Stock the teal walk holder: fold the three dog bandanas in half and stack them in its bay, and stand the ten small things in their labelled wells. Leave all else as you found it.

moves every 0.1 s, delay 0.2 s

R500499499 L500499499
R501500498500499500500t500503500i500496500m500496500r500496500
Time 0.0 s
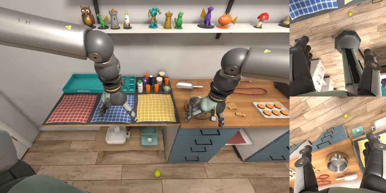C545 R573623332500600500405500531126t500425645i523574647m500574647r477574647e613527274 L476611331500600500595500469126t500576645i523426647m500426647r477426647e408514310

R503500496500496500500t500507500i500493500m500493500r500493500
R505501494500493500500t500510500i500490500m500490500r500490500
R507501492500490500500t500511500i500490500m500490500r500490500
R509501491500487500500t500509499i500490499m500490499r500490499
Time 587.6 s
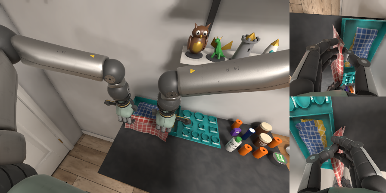C545 R528631330507598520470522407000t500492643i523494643m500507648r477493643e583528290 L485632343507598521530478593000t500514646i523492647m500497644r477492647e413533322

R505506510502500499500 L504506509502500499500
R505506510502500500500 L504505510502500499500
R505505511503501500500 L505505511502500499500
R504504511503500499500 L505504510503500500500
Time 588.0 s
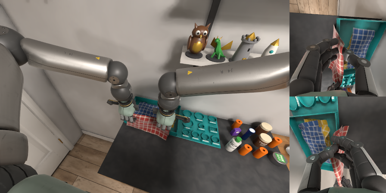C545 R529635335508597523471524408000t500492643i523494643m500507648r477493643e583530291 L486635348507597523529476592000t500514646i523492647m500497644r477492647e415535323

R505504511503500499500 L505504510503500499500
R505504511503500499500 L505504511503500499500
R505504512503500499500 L505504511503500499500
R505504511503500500500 L505503511503500499500e508501503
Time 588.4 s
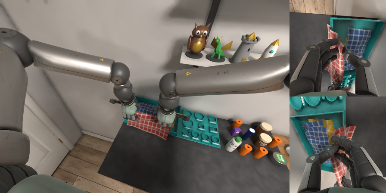C545 R531637340509596526471528408000t500492643i523494643m500507648r477493643e582532291 L488637352508596526529473592000t500514646i523492647m500497644r477492647e417537324

R505504511503500500500 L505503511503500499500
R506504511 L506503511
R505504511502500499500 L505505511502500499500
R504504512503500499500 L504505511503500499500
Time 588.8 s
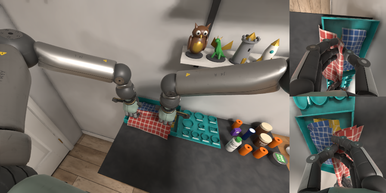C545 R533639347510595531471532410000t500492643i523494643m500507648r477493643e582534292 L490639359510595531529468590000t500514646i523492647m500497644r477492647e419538325

R504505511503500499500 L504505510503500499500
R504505510503500499500e495504502 L504505510503500499500
R505506510e495504502 L504505510
R505506510502500500500 L505506510502500500500
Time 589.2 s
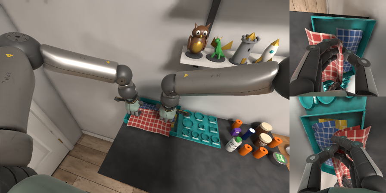C545 R535641352511594533471535411000t500492643i523494643m500507648r477493643e581537293 L492642364511594533528465589000t500514646i523492647m500497644r477492647e420540326

R504508510 L505507509
R504509509501500500500 L504508508501500500500
R503509509501500500500 L503509508501500499500
R503509508 L503509508
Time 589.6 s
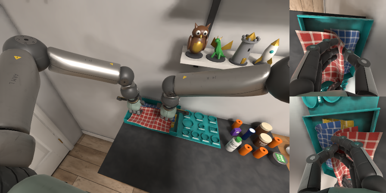C545 R537645357512593536472538412000t500492643i523494643m500507648r477493643e579539294 L494645369511593536528462588000t500514646i523492647m500497644r477492647e423543328

R504509508501500500500 L503509508501500500500
R504508507 L504508507
R503507505 L503507505
R502505504 L502505503
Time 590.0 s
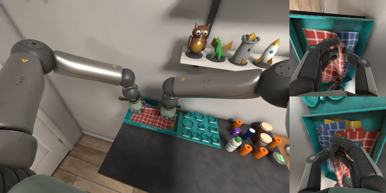C545 R538649361512592537472538412000t500492643i523494643m500507648r477493643e578543295 L495649373512592537528461588000t500514646i523492647m500497644r477492647e425546329

R501504502 L502503502
L501501500
hold
hold
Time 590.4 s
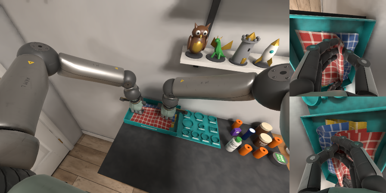C545 R539652364512592537471539412000t500492643i523494643m500507648r477493643e577545295 L496652376511592537528461588000t500514646i523492647m500497644r477492647e426547330

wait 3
Lm500511493
hold
Lm500511493
Lm500511493
Lm500511493
Lm500511493
Lm500506495
Lm500510493
Lm500510493
Lm500510493
Lm500510492
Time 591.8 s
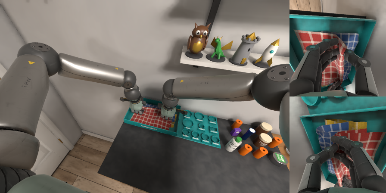C545 R539652364512592537472539412000t500492643i523494643m500507648r477493643e577545295 L496653376512592537528461588000t500516646i523492647m500500641r477492647e426548330

Lm500510492
Lm500510492
Lm500510492
Lm500510492
Lm500510492
Lm500510491
hold
Lm500510491
Lm500510491
Lm500510491
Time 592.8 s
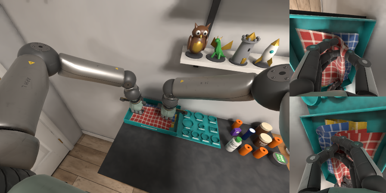C545 R539652364512592537472539412000t500492643i523494643m500507648r477493643e577545295 L496653376512592537528461588000t500517647i523492647m500503635r477492647e426548330

Lm500510491
Lm500510491
Lm500510491
Lm500508494
Lm500513489
hold
Lm500513488
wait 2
Lm500512489
Lm500512489
hold
Lm500512489
hold
Lm500512489
hold
Lt500495498
Lt500516498m500512489
